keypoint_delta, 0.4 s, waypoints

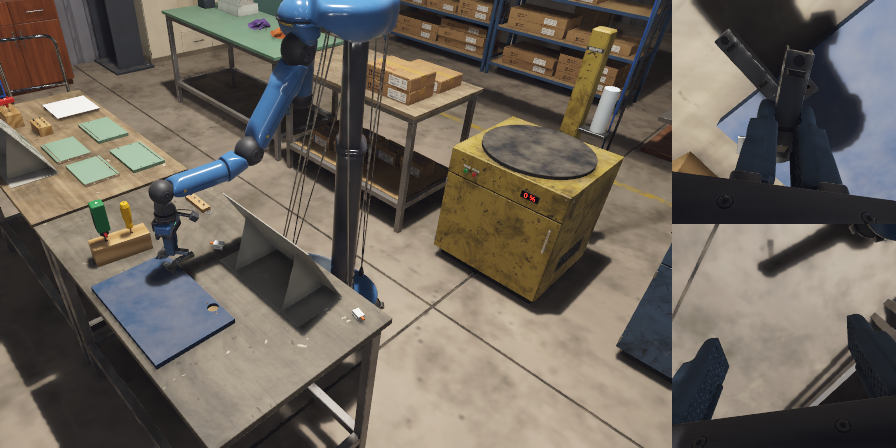R -202 1050 2445, 0 100 0, 0 0 -100, 94. L -495 1071 1305, 0 100 0, -10 0 -100, 16. Base. Camera 1166, 3 59 81, 100 -4 0

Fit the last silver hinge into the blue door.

R500500500 L566496406513500518490499483 B500500500
